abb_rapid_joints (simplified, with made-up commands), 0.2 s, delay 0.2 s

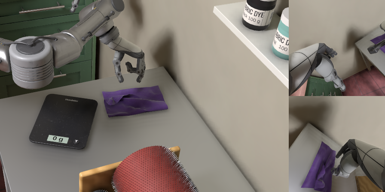R joints 71 67 -64 90 -132 85 -123, 694 -404 91, -8 -31 -95, 91 -40 5, 24, tips 14 23 134, 16 79 136, 7 47 80, -11 44 71. L joints 102 22 -73 72 -113 82 -108, 665 -133 204, 0 0 -100, -100 0 0, 104, tips 9 10 133, 25 -112 135, 6 -113 135, -11 -113 131. Torso joints 680. Camera 122 -1441 1047, 39 65 -65, 89 -45 9
T_ROB_R: MoveAbsJ [70.7,67.4,-64.4,90.0,-132.0,84.8,-122.6], v10, fine, tool0;
T_ROB_R: g_MoveTo 24.0;
T_ROB_R: Set_thumb [14.0,22.8,133.7];
T_ROB_R: Set_index [16.3,78.8,135.6];
T_ROB_R: Set_middle [6.9,47.2,79.7];
T_ROB_R: Set_ring [-10.6,43.5,71.0];
T_ROB_L: MoveAbsJ [102.0,21.8,-73.1,71.6,-113.2,82.3,-107.7], v10, fine, tool0;
T_ROB_L: g_MoveTo 103.7;
T_ROB_L: Set_thumb [8.8,9.9,133.1];
T_ROB_L: Set_index [24.9,-112.5,134.8];
T_ROB_L: Set_middle [6.5,-112.6,135.3];
T_ROB_L: Set_ring [-11.4,-113.2,131.3];
Set_torso [679.8];

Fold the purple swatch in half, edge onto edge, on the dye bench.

T_ROB_R: MoveAbsJ [71.0,59.6,-60.4,70.4,-131.5,84.6,-109.9], v400, fine, tool0;
T_ROB_R: g_MoveTo 23.4;
T_ROB_R: Set_thumb [13.7,22.9,133.7];
T_ROB_R: Set_index [16.1,78.7,135.6];
T_ROB_R: Set_middle [6.9,47.3,79.9];
T_ROB_R: Set_ring [-10.6,43.5,71.1];
T_ROB_L: MoveAbsJ [102.0,21.8,-73.1,71.7,-113.2,82.4,-107.6], v10, fine, tool0;
